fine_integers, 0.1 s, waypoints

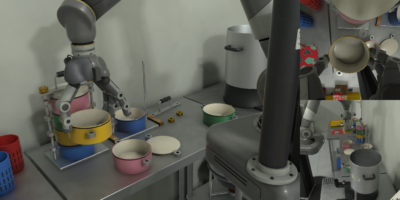R 360 395 188, 1 0 -100, 25 -97 0, 112, tips 0 -71 176, 30 62 178, 0 64 178, -30 97 175. Camera -450 570 559, 85 -37 -38, -41 -91 -4
36029,39471,18801,-31168,-3898,-96,11214,0,-7145,17591,3034,6213,17826,0,6399,17774,-3034,9686,17511

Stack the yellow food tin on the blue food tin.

39480,33799,24473,-31414,1038,-32,9776,0,-6561,17690,3034,5863,17826,0,5751,17830,-3034,9842,17404
